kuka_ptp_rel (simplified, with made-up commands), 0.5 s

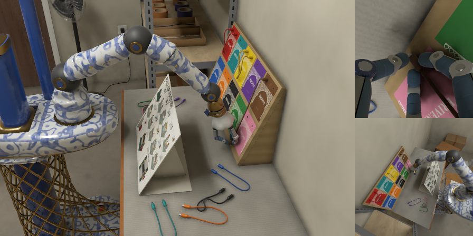R joints 20 54 11 83 -9 23 -7, 681 -118 55, 37 0 -93, 93 1 37, 15, tips 0 -16 147, 13 8 147, -14 8 147. Torso joints 585. Base. Camera 334 -1228 963, 10 81 -57, 99 -12 -1

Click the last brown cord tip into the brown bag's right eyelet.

PTP_REL {A1 -0.21, A2 1.06, A3 -0.08, A4 -1.36, A5 -0.02, A6 0.31, A7 -0.02}
GRIP(16.8)
